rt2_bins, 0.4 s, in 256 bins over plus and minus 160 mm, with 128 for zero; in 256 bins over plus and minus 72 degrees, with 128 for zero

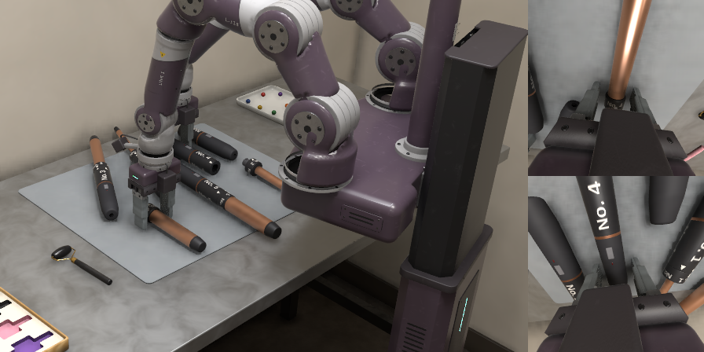R 529 -74 868, -1 0 -100, 22 97 -1, 55. L 400 192 869, 2 -1 -100, 24 97 0, 56. Base. Camera -467 1422 1814, 40 -78 -49, -87 -49 7

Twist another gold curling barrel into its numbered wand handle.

0 128 128 127 127 127 128 215 128 128 128 129 128 128 212 128 128 128
